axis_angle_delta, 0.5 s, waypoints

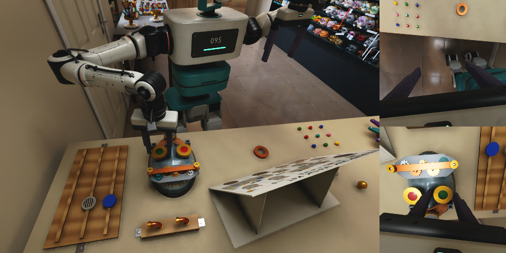R 401 -319 107, 0 0 -100, -43 -90 0, 60. L 260 240 314, 0 0 -100, 0 -100 0, 128. Base. Camera 791 -383 610, -65 29 -70, 38 93 4

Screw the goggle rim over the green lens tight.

right position: 0.0 0.0 0.0; rotation: 0.00 0.00 1.00 61.6
left position: 0.0 0.0 0.0
base: 0.0 0.0 0.0
